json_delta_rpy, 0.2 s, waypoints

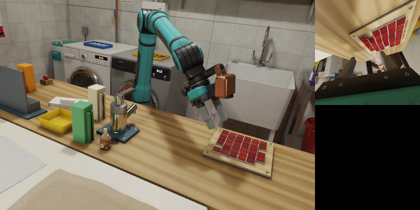R 687 449 111, 29 56 -77, -89 46 0, 71. Camera 1385 408 441, -89 -20 -40, -25 96 8

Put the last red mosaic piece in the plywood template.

{"arm": {"position": {"x": -10.3, "y": -9.3, "z": 24.3}, "rotation": {"roll": 0.1, "pitch": -0.1, "yaw": -9.2}, "grip": 0.93}}
